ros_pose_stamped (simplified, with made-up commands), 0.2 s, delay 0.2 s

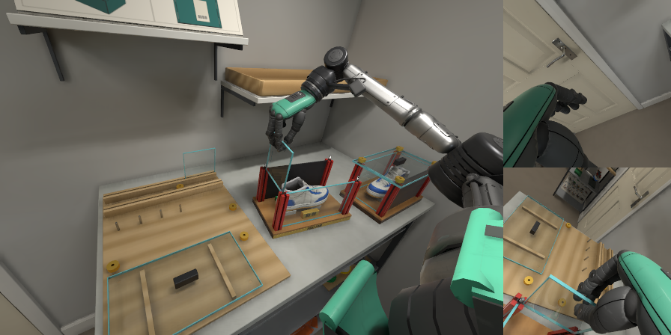R 431 -453 266, 6 4 -100, 36 93 6, 0, tips 16 37 125, 24 52 126, 7 52 126, -10 43 56, -22 42 51. L 444 286 371, 0 1 -100, -100 0 0, 96, tips 15 12 123, 21 -106 124, 4 -106 125, -13 -107 122, -28 -104 102. Base. Head -42 26. Camera 129 -61 489, 61 -60 -52, -66 -75 9
right_pose: {position: {x: 0.4305, y: -0.4534, z: 0.2658}, orientation: {x: 0.183, y: 0.983, z: 0.025, w: 0.026}}
right_gripper: {position: 0.0000}
right_thumb: {thumb_x: 0.0156, thumb_y: 0.0374, thumb_z: 0.1246}
right_index: {index_x: 0.0244, index_y: 0.0519, index_z: 0.1258}
right_middle: {middle_x: 0.0072, middle_y: 0.0517, middle_z: 0.1257}
right_ring: {ring_x: -0.0100, ring_y: 0.0430, ring_z: 0.0558}
right_little: {little_x: -0.0219, little_y: 0.0418, little_z: 0.0507}
left_pose: {position: {x: 0.4443, y: 0.2855, z: 0.3707}, orientation: {x: -0.708, y: 0.707, z: 0.002, w: 0.002}}
left_gripper: {position: 0.0960}
left_thumb: {thumb_x: 0.0151, thumb_y: 0.0120, thumb_z: 0.1231}
left_index: {index_x: 0.0211, index_y: -0.1057, index_z: 0.1242}
left_middle: {middle_x: 0.0040, middle_y: -0.1062, middle_z: 0.1253}
left_ring: {ring_x: -0.0125, ring_y: -0.1069, ring_z: 0.1215}
left_little: {little_x: -0.0281, little_y: -0.1044, little_z: 0.1022}
base: {forward: 0.0000, left: 0.0000, turn_left: 0.000}
head: {pan: -0.728, tilt: 0.451}

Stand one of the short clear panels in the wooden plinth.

right_pose: {position: {x: 0.4362, y: -0.4552, z: 0.2558}, orientation: {x: 0.183, y: 0.983, z: 0.028, w: 0.004}}
right_thumb: {thumb_x: 0.0172, thumb_y: 0.0494, thumb_z: 0.1205}
right_index: {index_x: 0.0227, index_y: 0.0462, index_z: 0.1237}
right_middle: {middle_x: 0.0061, middle_y: 0.0452, middle_z: 0.1225}
right_ring: {ring_x: -0.0101, ring_y: 0.0432, ring_z: 0.0557}
right_little: {little_x: -0.0216, little_y: 0.0418, little_z: 0.0506}
left_pose: {position: {x: 0.4446, y: 0.2855, z: 0.3706}, orientation: {x: -0.708, y: 0.707, z: 0.002, w: 0.002}}
base: {forward: -0.0001, left: -0.0001, turn_left: 0.000}
